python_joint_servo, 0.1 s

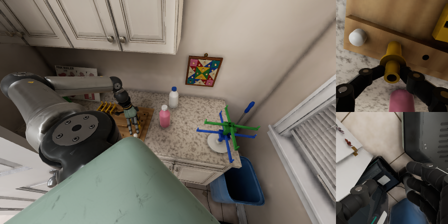R joints 12 29 -123 49 4 -17 27, 61 -326 559, -1 0 -100, 0 100 0, 40, tips 0 -30 145, 23 28 146, 0 28 146, -23 28 146. L joints 86 106 -110 109 -61 2 -39, 292 551 1028, 10 -14 -99, 64 77 -5, 17, tips 0 18 145, 23 -101 130, 0 -16 147, -23 -102 129. Torso joints 939. Base. Head 45 48. Camera 107 57 1664, 47 47 -74, 70 -71 0
right.servo_j([0.215, 0.513, -2.147, 0.852, 0.074, -0.302, 0.473])
right.gripper.move(0.040)
right.move_thumb(0.000, -0.030, 0.145)
right.move_index(0.023, 0.028, 0.146)
right.move_middle(0.000, 0.028, 0.146)
right.move_ring(-0.023, 0.028, 0.146)
left.servo_j([1.494, 1.848, -1.914, 1.896, -1.067, 0.030, -0.673])
left.gripper.move(0.017)
left.move_thumb(0.000, 0.018, 0.145)
left.move_index(0.023, -0.101, 0.130)
left.move_middle(0.000, -0.016, 0.147)
left.move_ring(-0.023, -0.102, 0.129)
torso.move(0.939)
base.move(0.000, 0.000, 0.000)
head.move(0.780, 0.838)

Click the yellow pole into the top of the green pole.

left.gripper.move(0.000)
left.move_thumb(0.000, -0.004, 0.134)
left.move_index(0.023, -0.096, 0.135)
left.move_middle(0.000, 0.018, 0.127)
left.move_ring(-0.023, -0.096, 0.134)
head.move(0.778, 0.838)
